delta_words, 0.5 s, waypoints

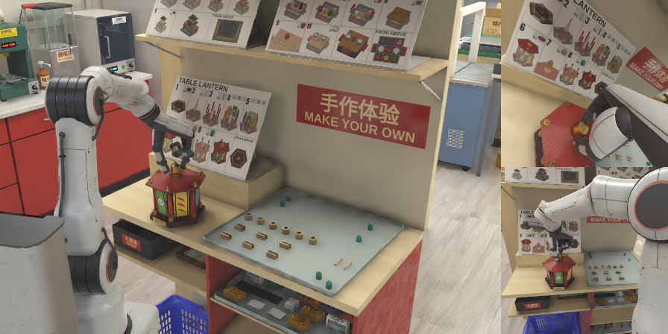R -239 653 1537, 0 100 -3, 82 2 57, 19, tips 22 37 176, 22 96 178, 9 60 101, -14 58 89, -30 54 82. Base. Camera 831, 0 39 92, 100 0 0

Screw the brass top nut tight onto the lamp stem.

R up 1 tipaway 1 ccw 35 tipleft 1 close 1t500500500i500499500m499502504r500499505l500501503 B500500500
